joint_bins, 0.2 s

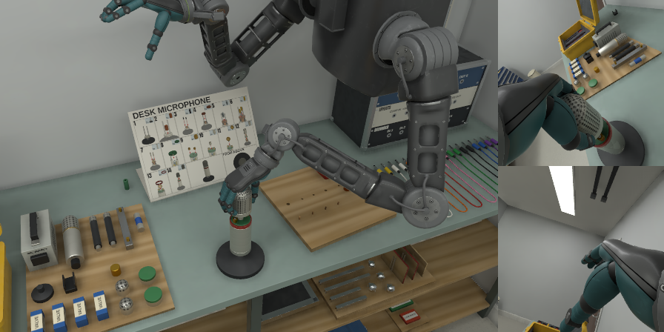R joints 36 15 -29 128 -6 -67 44, 582 -63 629, 76 30 -57, 61 -7 79, 96, tips 15 -12 123, 21 106 124, 4 106 125, -13 107 122. L joints -2 26 -37 129 -6 -84 45, 397 116 225, 1 0 -100, -100 0 -1, 51, tips 16 -14 124, 22 -79 125, 4 -79 125, -12 -73 122. Torso joints 602. Base. Camera 734 885 1009, -33 -71 -62, -91 41 2

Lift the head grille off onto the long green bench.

128 128 128 128 128 128 128 255 128 128 128 128 128 128 128 128 128 128 128 128 136 123 129 135 131 112 124 95 128 128 128 128 128 128 128 128 128 128 128 128 128 128 128 128
